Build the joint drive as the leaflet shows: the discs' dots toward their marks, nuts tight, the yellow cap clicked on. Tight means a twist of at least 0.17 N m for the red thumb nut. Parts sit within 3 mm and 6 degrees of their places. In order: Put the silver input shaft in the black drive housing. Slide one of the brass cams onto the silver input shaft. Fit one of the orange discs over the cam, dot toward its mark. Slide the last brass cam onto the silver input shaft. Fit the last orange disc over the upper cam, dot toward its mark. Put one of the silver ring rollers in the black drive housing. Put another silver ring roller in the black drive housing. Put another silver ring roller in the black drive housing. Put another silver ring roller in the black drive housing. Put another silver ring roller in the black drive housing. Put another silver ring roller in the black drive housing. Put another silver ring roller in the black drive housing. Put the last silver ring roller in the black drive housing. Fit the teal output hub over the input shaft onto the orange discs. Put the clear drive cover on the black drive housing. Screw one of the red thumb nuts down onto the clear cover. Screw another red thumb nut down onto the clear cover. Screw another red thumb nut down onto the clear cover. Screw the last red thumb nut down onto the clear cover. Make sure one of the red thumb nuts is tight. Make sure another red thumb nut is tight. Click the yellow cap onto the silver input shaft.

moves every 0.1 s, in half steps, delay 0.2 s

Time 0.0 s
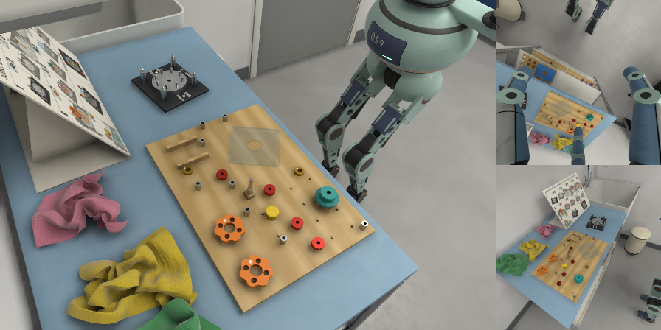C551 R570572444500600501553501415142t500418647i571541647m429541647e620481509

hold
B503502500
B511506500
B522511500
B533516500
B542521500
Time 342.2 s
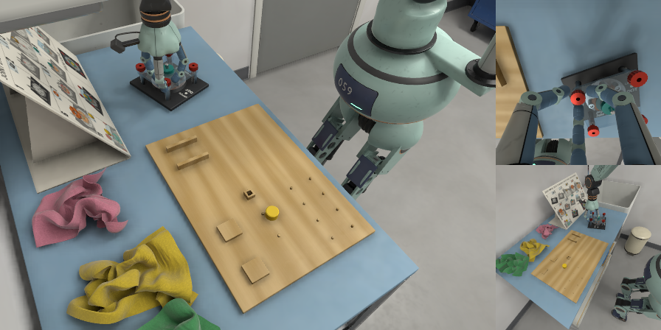C551 R454637426501600501487499599029t500477647i519511647m481512646e520518436

R500500500500380500500
R500500500500380500500
R500500500500380500500
R500500500500378500500
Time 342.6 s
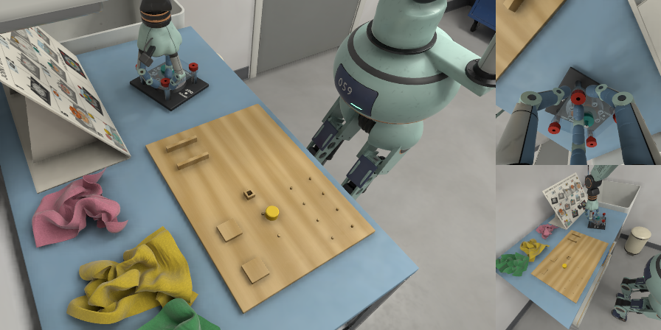C551 R454637426500600501415500552029t500478646i520511647m481512646e520518436

R500500500500380500500
R500500500500380500500
R500500500500380500500
R500500500500382500500
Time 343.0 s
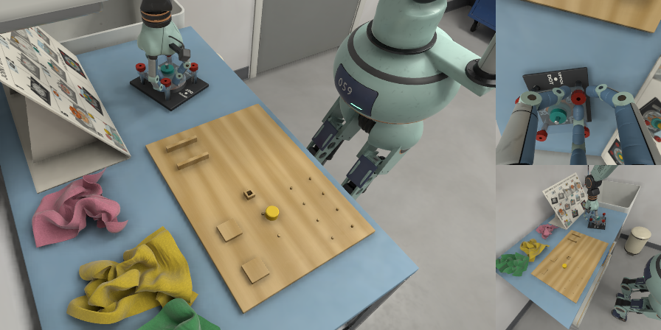C551 R455637426500600501406500465029t500478646i520511647m481512646e520517436

R500500500502380499500
R500500500502380499500
R500500500500382500500
R500500500500380500500
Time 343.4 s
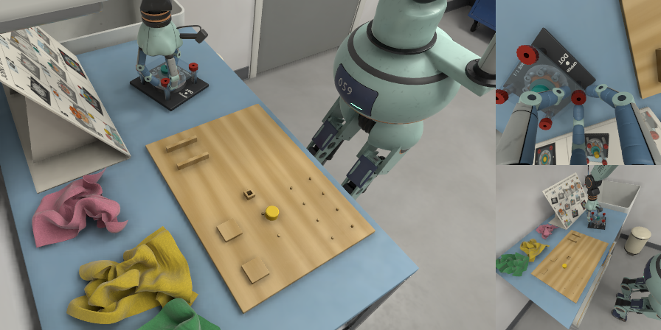C551 R455637426500600501469501405029t500478646i520511647m481512646e520518436

R500500500500378500500
R500500500500380500500
R500500500500380500500
R500500500500384500500
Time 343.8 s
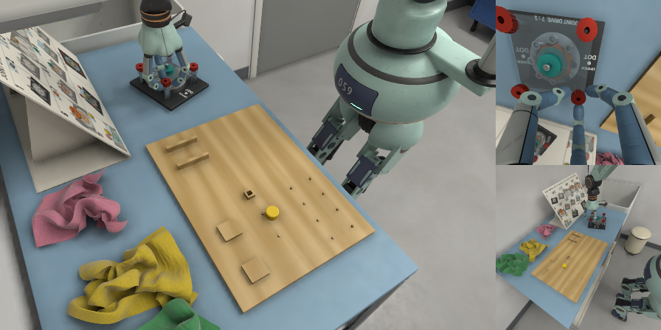C551 R455637426500600500554500416029t500478646i520511647m481512646e520518436

R500500500500404500500
R500500500500428500500
R500500500500460500500
hold
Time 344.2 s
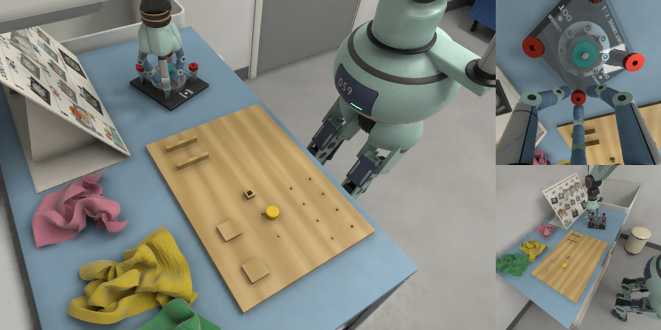C551 R454637426501600500598500478029t500478646i520511647m481512646e520518436

hold
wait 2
Rt500505500i495497499m504497500
Rt500509500
Rt500504500
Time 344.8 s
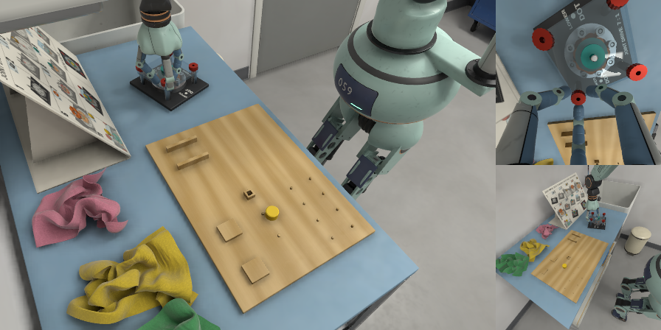C551 R454637426501600500599499489029t500478646i520511647m481512646e520518436

R500500500500504500500t500499500i498499500m504497500
R502500499500516500500t500502499i497498499m503498499
R500500500500534500500t500507497i493496496m507496496
R500500500500568500500t500509497i491496496m507496496
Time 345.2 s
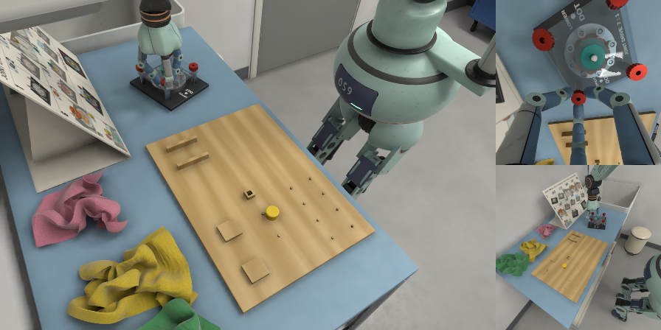C551 R454637426501600500599499488021t500482647i516509647m484510647e520518436

R500500500500600500500t500507497i493497497m505496497
R500500500500616500500m505495497
R500500500500620500500t500507497i492496496
R500500500500620500500t500508497i491495496m507493496
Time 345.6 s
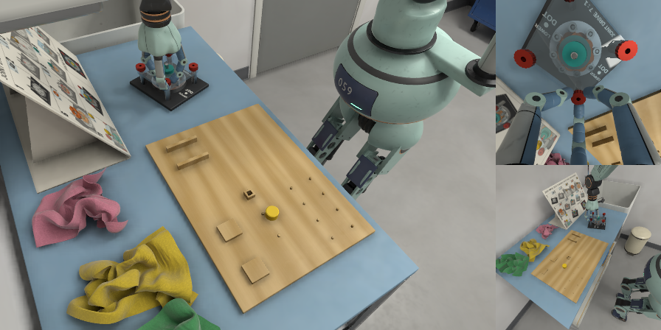C551 R454637426500600500582500443019t500483646i516508646m485510646e520518436

R500500500500618500500
R500500500500620500500
R500500500500620500500
R500500500500620500500
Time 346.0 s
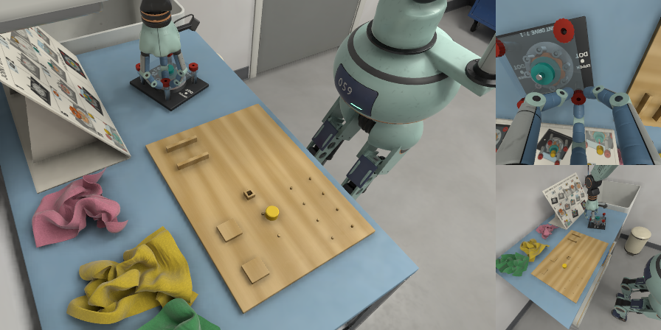C551 R455637426500600501507501400019t500483646i515508646m485509646e520518436

R500500500500620500500
R500500500500622500500
R500500500500620500500
R500500500498618501500
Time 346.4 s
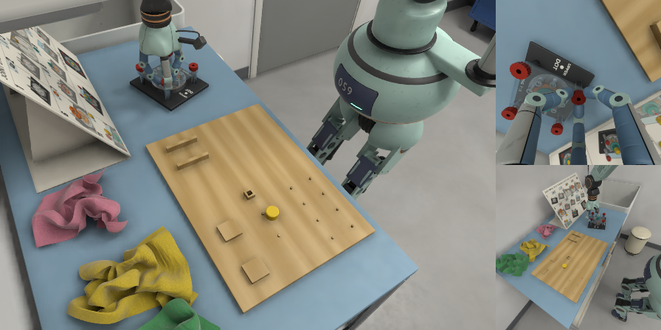C551 R455637426500600501427501432019t500483647i515508646m485509646e520518436

R500500500498622501500
R500500500500622500500
R498500501500620500500
R500500500500620500500m506492496
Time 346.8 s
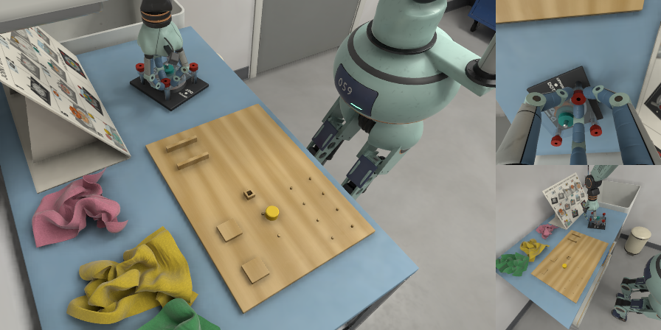C551 R455637426500600500401500515019t500483647i515508646m485509646e520518436

R500500500500618500500
R500500500500618500500
R501500502500622500500
R501500502500622500500
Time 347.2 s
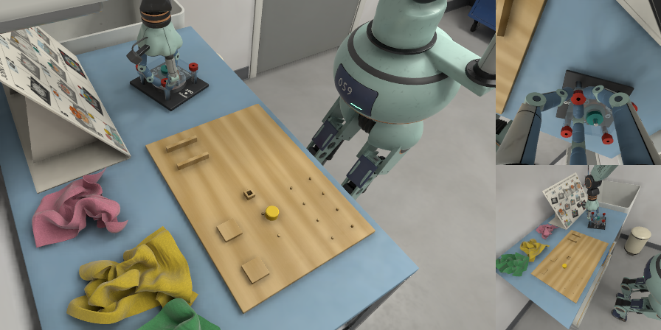C551 R454637426501600501450500587019t500483647i515508646m485509646e520518436

R500500500500620500500
R500500500500620500500
R500500500500616500500
R500500500500598500500
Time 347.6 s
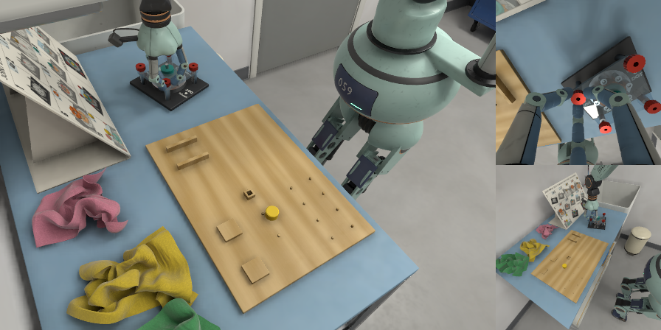C551 R454637426501600500537500593019t500482647i515508646m485508646e520518436

R500500500500572500500
R500500500500540500500
hold
hold
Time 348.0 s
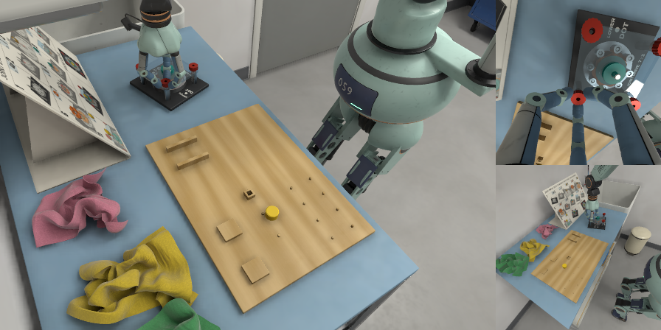C551 R454637426500600500589500545019t500482647i515508646m485508646e520518436

Rt500506497i494495497m505495497
R500500500502496499500t500502499i498498499m502498499
R500500500502484499500t500499500i501501500m499501500
R500500500500466500500t500497500i503502500m497502500
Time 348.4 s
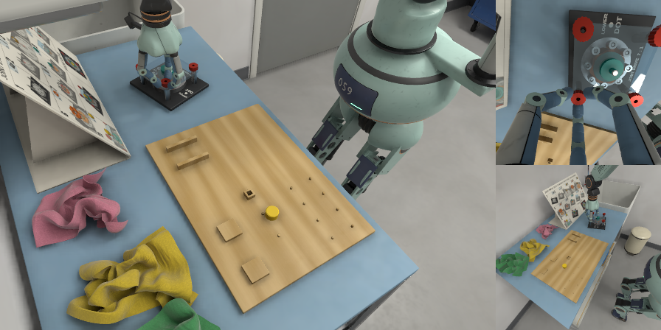C551 R454637426500600500591500541019t500482647i515508646m485508646e520518436

R500500500500430500500t500496500i504502500m497502500
R500500500500398500500i503501500
R500500500500384500500
R500500500500382500500
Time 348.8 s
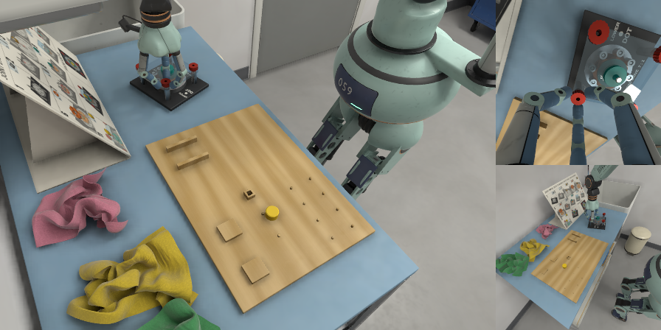C551 R454637426501600501576499565025t500479647i517510646m482510646e520518436

R500500500500380500500
R500500500500380500500
R500500500500380500500m500501500
R500500500500378500500
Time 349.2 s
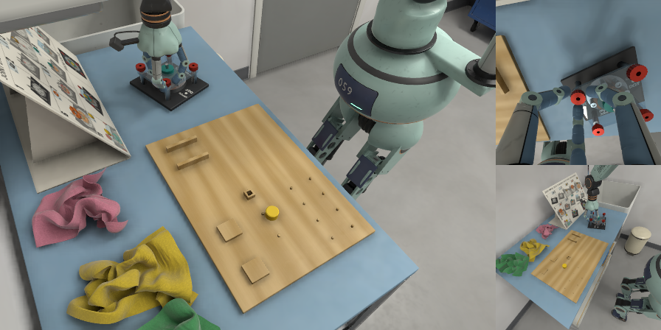C551 R454637426500600501498499600028t500478647i519511647m481511646e520518436

R500500500499378498500
R500500500499380498500
R500500500500382500500
R500500500500380500500
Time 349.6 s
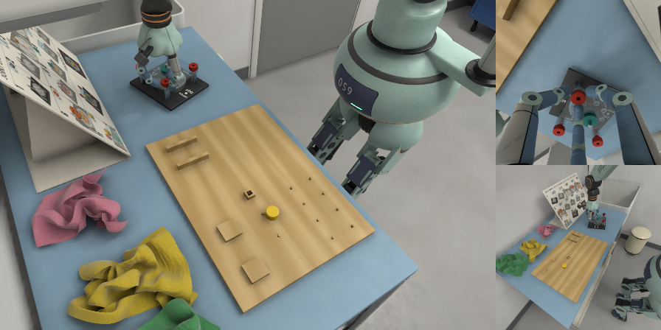C551 R455637426500600501420500561028t500478647i519511647m481511647e520518436

R500500500500380500500
R500500500500382500500
R500500500500380500500
R500500500500378500500
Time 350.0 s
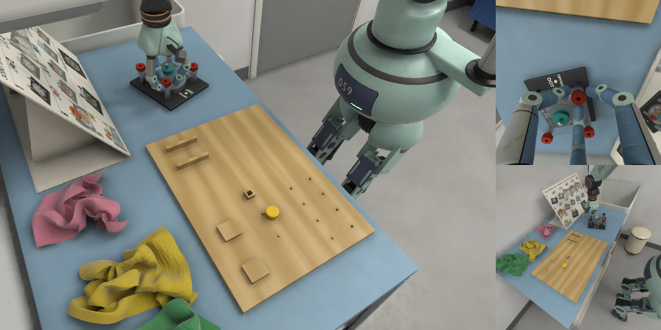C551 R455637426500600501403500477028t500478647i519511647m481511647e520518436

R500500500500380500500
R500500500500380500500
R500500500500380500500
R500500500500380500500
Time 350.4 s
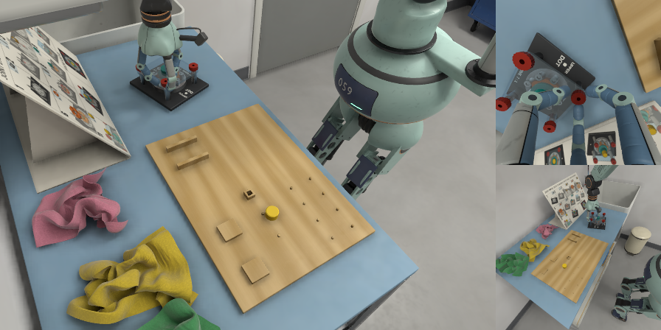C551 R455637426500600500458500409028t500478647i519511647m481511647e520518436

R500500500500380500500
R500500500500382500500
R500500500501382502500
R500500500501384502500
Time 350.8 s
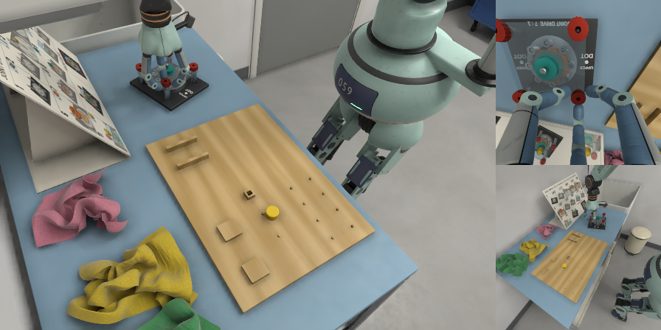C551 R455637426501600500545500411029t500478647i519511647m481511647e520518436

R500500500500402500500
R500500500500430500500
R500500500500462500500
hold
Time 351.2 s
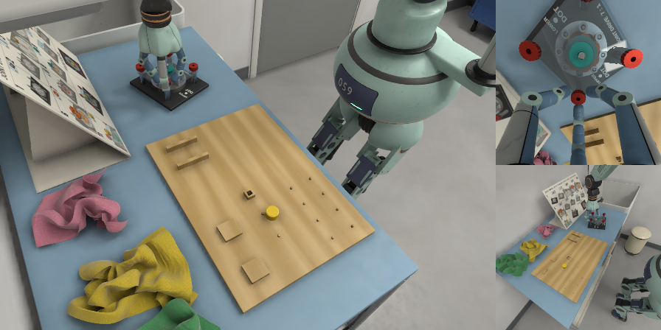C551 R455637426500600500596500472028t500478647i519511647m481511647e520518436

hold
hold
hold
R500502500
hold
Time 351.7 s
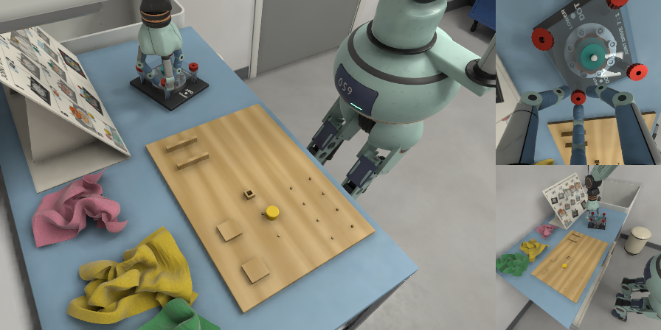C551 R455637426500600500599500489028t500478647i519511647m481511647e520518436

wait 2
Rt500506500i496498500m504497500
hold
R500500500500502500500i496498500m504497500
R500500500500504500500t500501500i496497500m504497500
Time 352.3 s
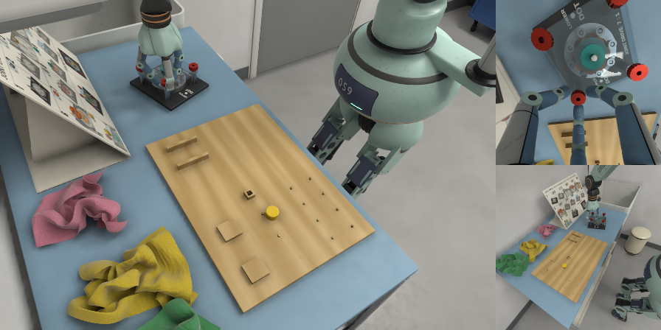C551 R455637426500600500599500489027t500479647i519511647m481511647e520518436

R500500500500516500500t500503499i497498499m503498499
R500500500500534500500t500507497i493496496m507496496
R500500500500568500500t500510495i490495494m510494494
R500500500500600500500m509494495
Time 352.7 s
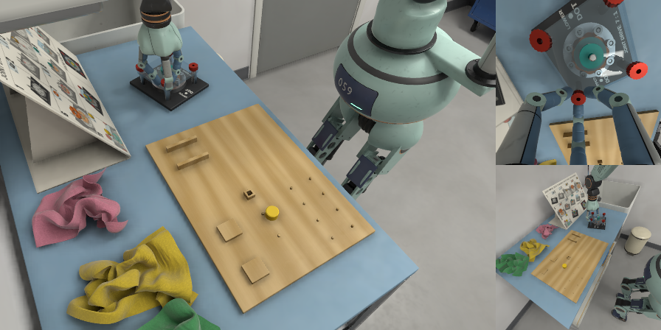C551 R455637426500600500599500483021t500482647i516509647m484509647e520518436

R500500500500616500500t500509496
R500500500500620500500
R500500500500620500500t500508497
R500500500500618500500
